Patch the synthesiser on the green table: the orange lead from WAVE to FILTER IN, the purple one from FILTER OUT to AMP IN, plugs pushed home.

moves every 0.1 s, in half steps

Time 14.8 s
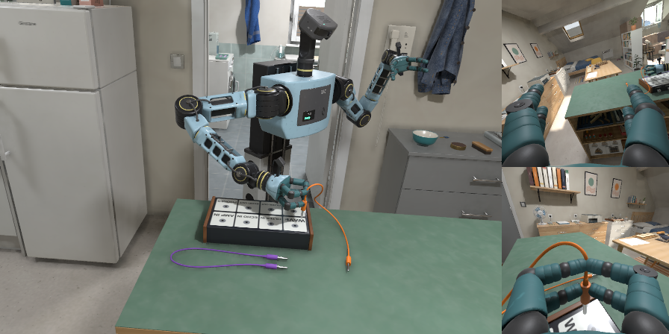C524 R546631486584509447447497415000t519496608i519506608m481511608r481489608e449593562 L662561639500507400404529502112t519566631i519434631m481434631r481566631e638629702

hold
hold
hold
hold
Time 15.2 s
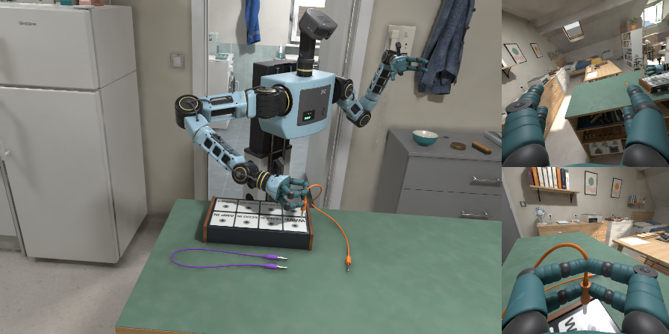C524 R546631486584509447447497415000t519496608i519506608m481511608r481489608e449593562 L662561639500507400404529502112t519566631i519434631m481434631r481566631e638629702

hold
hold
hold
hold
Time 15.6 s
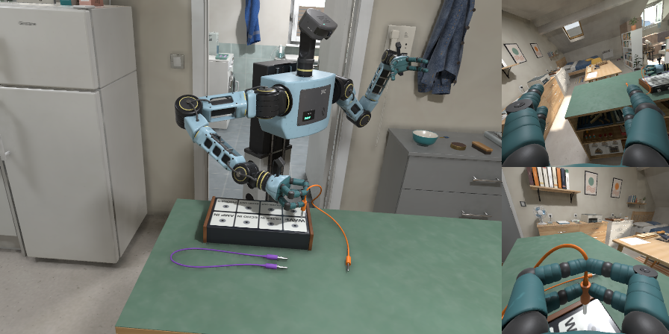C524 R546631486584509447447497415000t519496608i519506608m481511608r481489608e449593562 L662561639500507400404529502112t519566631i519434631m481434631r481566631e638629702

hold
hold
R488506496
R478516493
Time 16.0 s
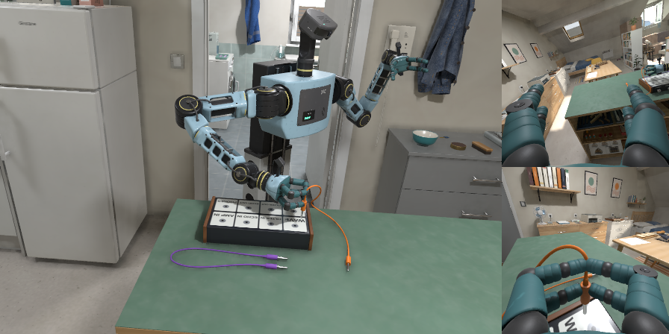C524 R546631486584509447447497415000t519496608i519506608m481511608r481489608e449593562 L662561639500507400404529502112t519566631i519434631m481434631r481566631e638629702

R474524491
R478530493
R485526496
R492522499
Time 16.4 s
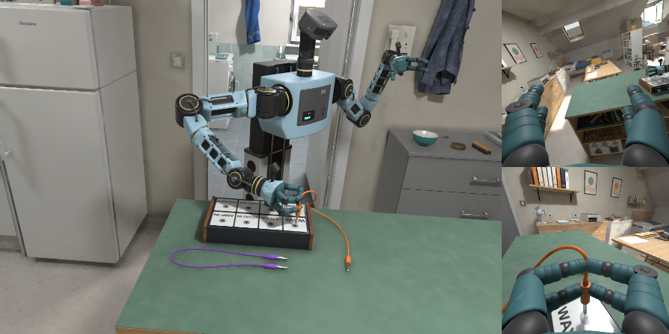C524 R542636484584509447447497415000t519496608i519506608m481511608r481489608e450592561 L662561639500507400404529502112t519566631i519434631m481434631r481566631e638629702

R496516501
R498514501
R498510501
hold
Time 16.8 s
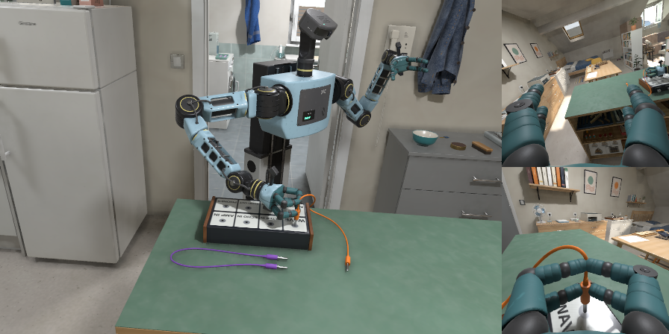C524 R542638484584509447447497415000t519496608i519506608m481511608r481489608e450593560 L662561639500507400404529502112t519566631i519434631m481434631r481566631e638629702

hold
hold
R500508503
R498514504
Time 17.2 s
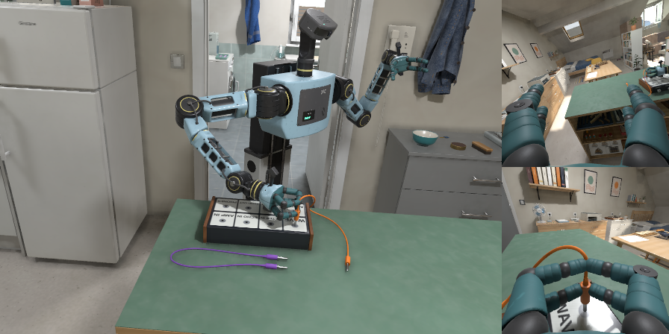C524 R542639484584509447447497415000t519496608i519506608m481511608r481489608e450593560 L662561639500507400404529502112t519566631i519434631m481434631r481566631e638629702

R497522502
R497526502
R497534500
R499534498
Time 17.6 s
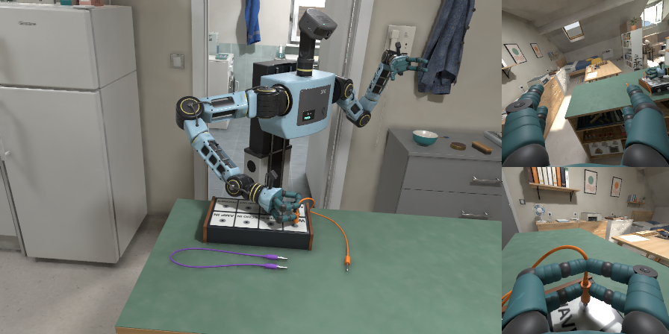C524 R541641485584509447447497415000t519496608i519506608m481511608r481489608e451594558 L662561639500507400404529502112t519566631i519434631m481434631r481566631e638629702

R498538501
R500540500
hold
hold
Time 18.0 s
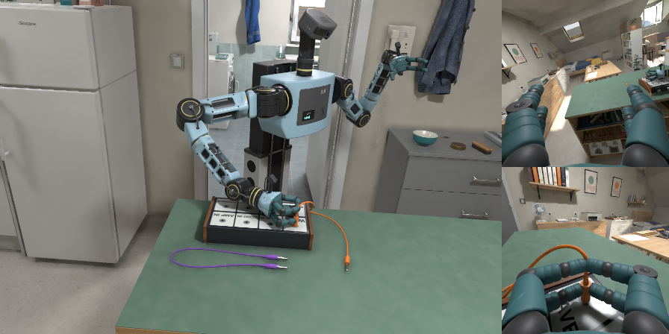C524 R541645485585508447447496415000t519496608i519506608m481511608r481489608e451595557 L662561639500507400404529502112t519566631i519434631m481434631r481566631e638629702

R499522498
R499522498
hold
hold
R499506498
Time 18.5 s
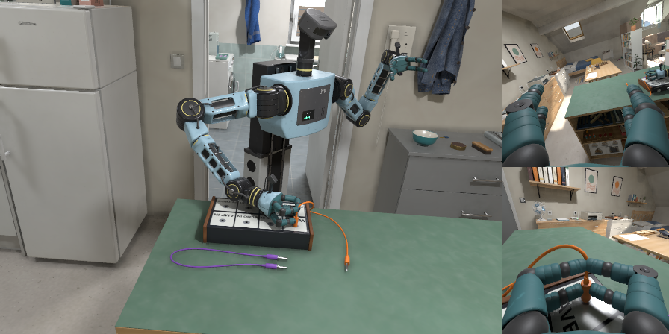C524 R541645485584509447447496415000t519496608i519506608m481512608r481490608e451595556 L662561640500507400404529502112t519566631i519434631m481434631r481566631e638630702

R499494498
R499492498
hold
hold
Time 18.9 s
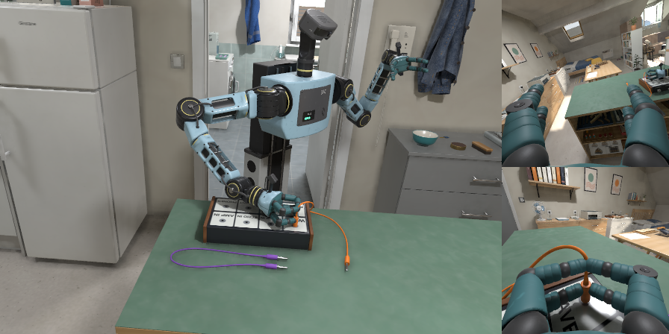C524 R541644485584510447447497415000t519496608i519506608m481511608r481490608e451594558 L662561639500507400404529502112t519566631i519434631m481434631r481566631e638629702

hold
hold
Rt500509492i500485486m500484486r500515487
R501496502t500500497i500495494m500493494r500506494
Rt500489500i500508499m500504499r500495499
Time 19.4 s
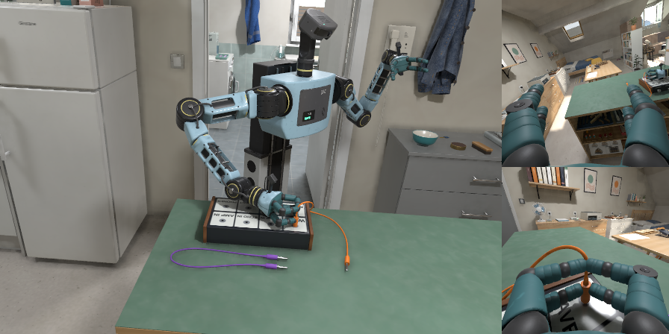C524 R541644485584509447447497415000t519495608i519506608m481511608r481489608e451594558 L662561639500507400404529502112t519566631i519434631m481434631r481566631e638629702

Rt500489501i500513501m500508501r500491501
Rt500486502i500514501m500509501r500491501
Rr500493502
Rt500496501i500504501m500503501r500497501
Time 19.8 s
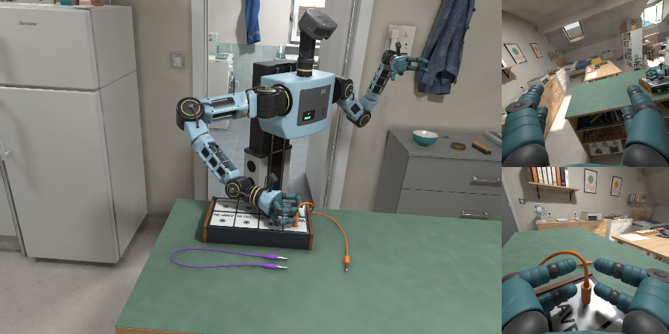C524 R541644485584509447447497415022t519481609i519519609m481519609r481481609e451594558 L662561639500507400404529502112t519566631i519434631m481434631r481566631e638629702

hold
Rm500499500r500501500
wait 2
R485496510t500501500i500499500
R468492520
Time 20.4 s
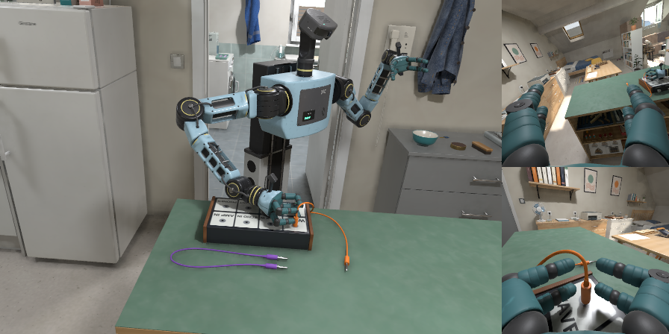C524 R541644485584509447447497415024t519480609i519520609m481520609r481480609e451594558 L662561639500507400404529502112t519566631i519434631m481434631r481566631e638629702

R445482534
R431468541
R439434538
R456402528
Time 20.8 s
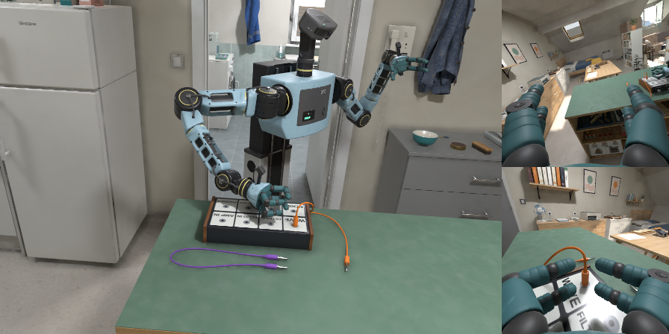C524 R531639491584510447447497415022t519481609i519519609m481519609r481481609e448586567 L662561639500507400404529502112t519566631i519434631m481434631r481566631e638629702

R476390517
R488394511e501436553
R495410506
R497428502
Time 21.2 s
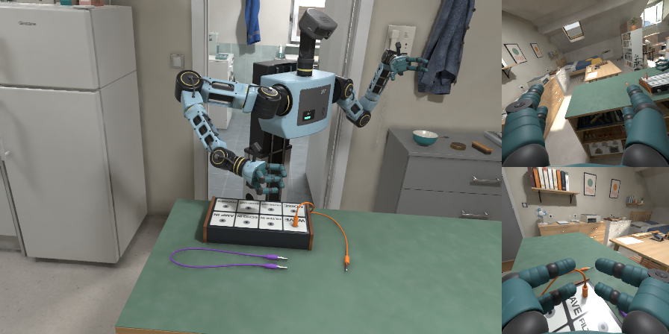C524 R528624493584510447447497415022t519481609i519519609m481519609r481481609e448574576 L662561639500507400404529502112t519566631i519434631m481434631r481566631e638629702

R498454501
hold
hold
hold
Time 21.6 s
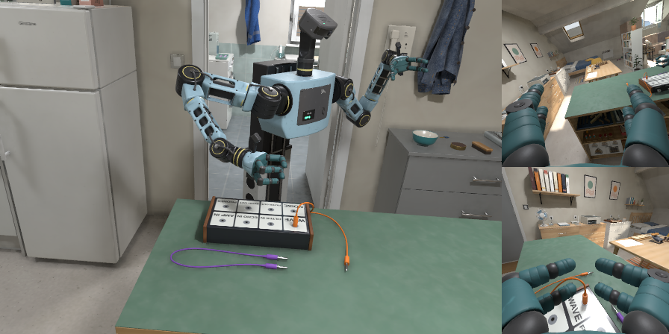C524 R528616493584509447447497415022t519481609i519519609m481519609r481481609e448571578 L662561639500507400404529502112t519566631i519434631m481434631r481566631e638629702

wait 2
R500502497498500501500
R505506489494500509500
R512516472486502522500
R524526451476502539500e502510454
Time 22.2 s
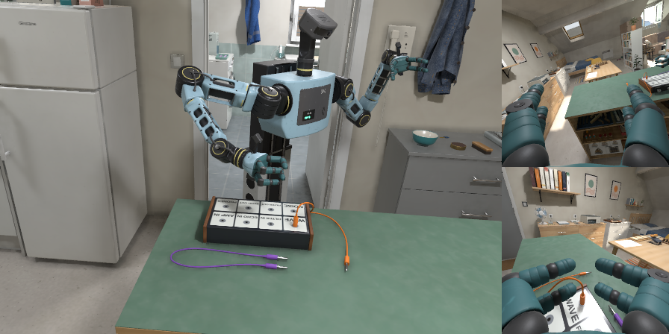C524 R529617492584512447447492415022t519481609i519519609m481519609r481481609e448572577 L662561639500507400404529502112t519566631i519434631m481434631r481566631e638629702

R537536427464502557500e508514428
R550542408456498576500e514518406
R565544398446494590500e525526389
R577538394441490600500e536534379
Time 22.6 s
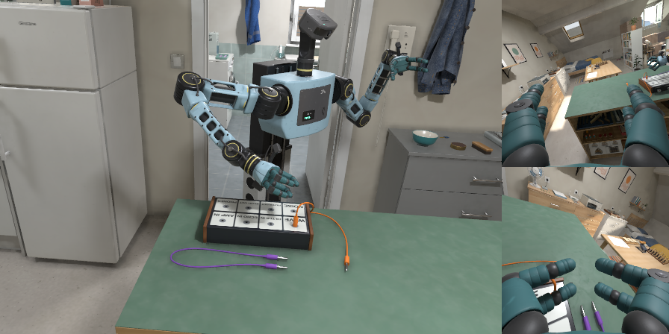C524 R536624478577529443459455421022t519481609i519519609m481519609r481481609e450575562 L662561639500507400404529502112t519566631i519434631m481434631r481566631e638629702

R587532399440484609500e552542370
R598522413445476615500e568546368
R603512434451468618500e582554371
R605506462462460615500
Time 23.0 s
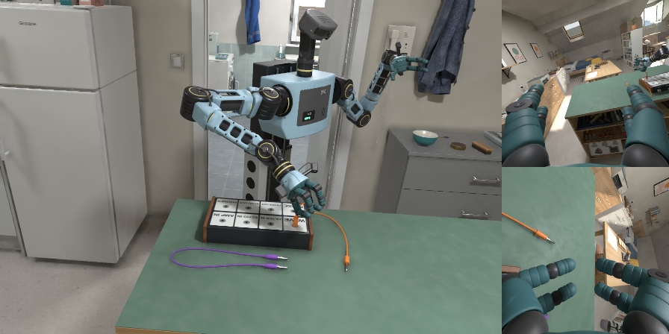C524 R548629463560550438501422437022t519481609i519519609m481519609r481481609e460582541 L662561639500507400404529502112t519566631i519434631m481434631r481566631e638629702

R602498489473452610500
R595494516484446602500
R584492539494442592500
R569490552502442579500e602542440
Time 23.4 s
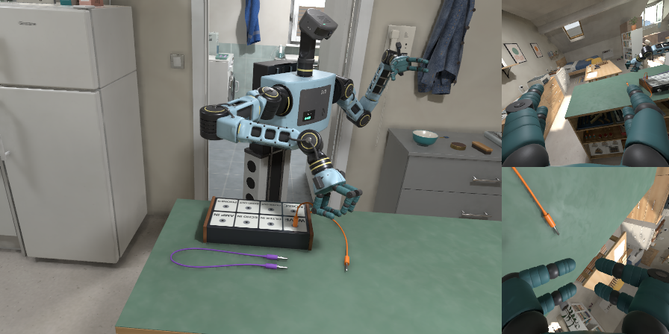C524 R566630462537574444567437461022t519481609i519519609m481519609r481481609e476590525 L662561638500507400404529502112t519566631i519434631m481434631r481566631e638629702

R555490557507446566500e592540454
R540492553510454552500e577536467
R527494542509466537500e560524477
R514494527508478521500e535514487
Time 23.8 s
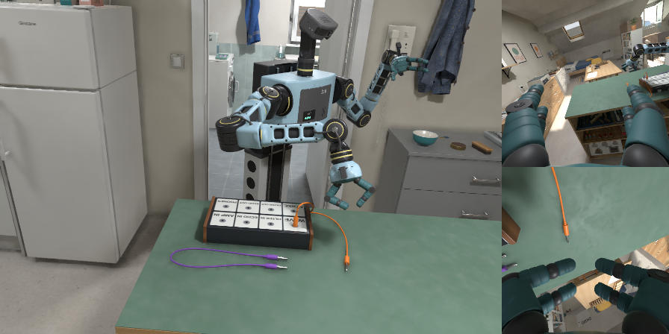C524 R574629470524587456592465481022t519481609i519519609m481519609r481481609e489596518 L662562639500507400404529502112t519566631i519434631m481434631r481566631e638629702

hold
hold
hold
R498500501
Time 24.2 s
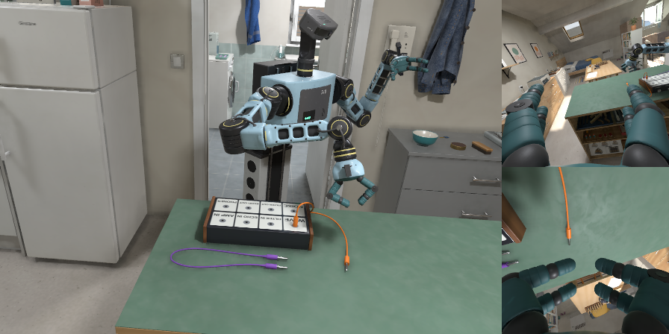C524 R575629472523588459594469485022t519481609i519519609m481519609r481481609e491596518 L662561639500507400404529502112t519566631i519434631m481434631r481566631e638629702

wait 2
R498508501504500502500
R500520500509502506500
R500542497519502509500
R500564497526504513500
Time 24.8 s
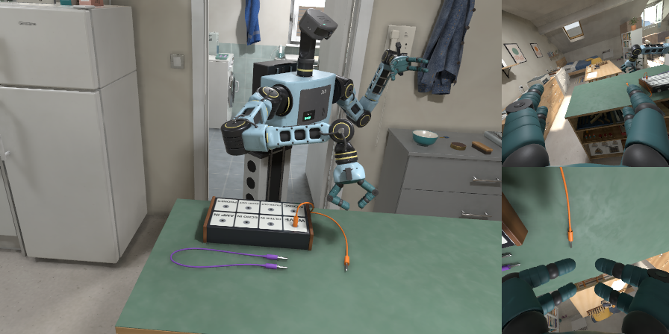C524 R575632471520591463595472483022t519481609i519519609m481519609r481481609e493597517 L662561639500507400404529502112t519566631i519434631m481434631r481566631e638629702

R500586497532504517500
R500596497534504520500
R500590497536502519500
R499576498536502519500
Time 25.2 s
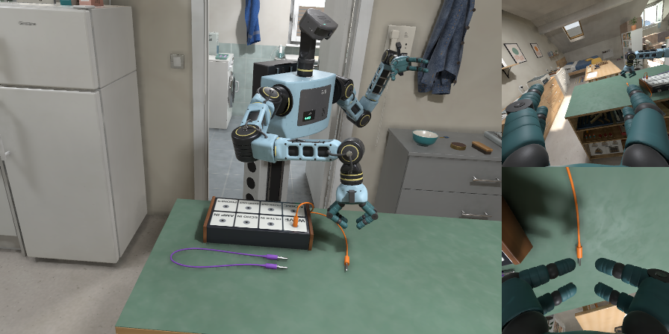C524 R575647471510598481596486477022t519481609i519519609m481519609r481481609e502602515 L662561639500507400404529502112t519566631i519434631m481434631r481566631e638629702

R500566500532502517500
R498562501525502514500
R498558501517500510500
R498552501509500506500
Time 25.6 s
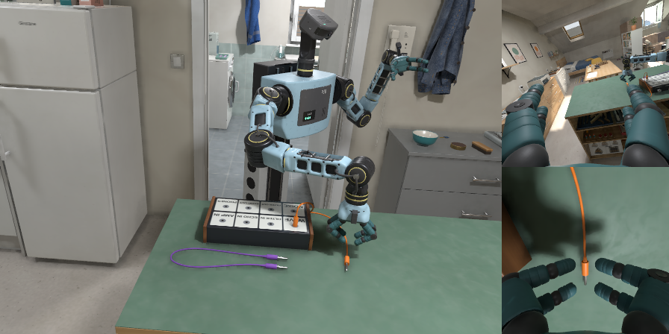C524 R575658471501600498597498475022t519481609i519519609m481519609r481481609e510605515 L662562639500507400404529502112t519566631i519434631m481434631r481566631e638629702

R498536501
hold
R498506501500500500500
hold
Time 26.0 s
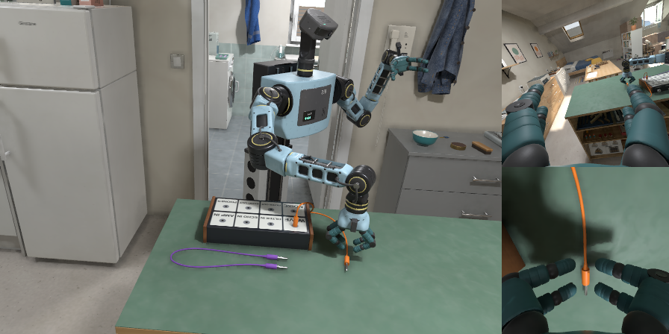C524 R575662471500600499597500475022t519481609i519519609m481519609r481481609e512607515 L662561639500507400404529502112t519566631i519434631m481434631r481566631e638629702

hold
hold
R498510501
R498524501
R498536501
